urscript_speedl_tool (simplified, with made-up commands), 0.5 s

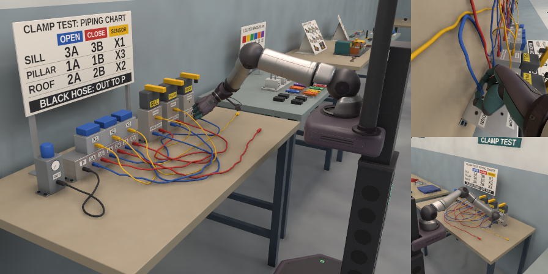R -35 640 1862, -59 69 42, -49 10 -86, 3, tips 18 33 107, 18 58 108, 6 46 62, -10 43 56, -22 42 51. Base. Camera 671, 1 37 93, 100 -2 0

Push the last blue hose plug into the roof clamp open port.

speedl(in_tool([-0.002, 0.002, 0.003, 0.00, 0.02, 0.00]), a=5)
rq_move(255)
set_thumb([0.000, 0.000, 0.000])
set_index([0.000, 0.000, 0.000])
set_middle([0.000, 0.000, 0.000])
set_ring([0.000, 0.000, 0.000])
set_little([0.000, 0.000, 0.000])
set_base([0.000, 0.000, 0.000])
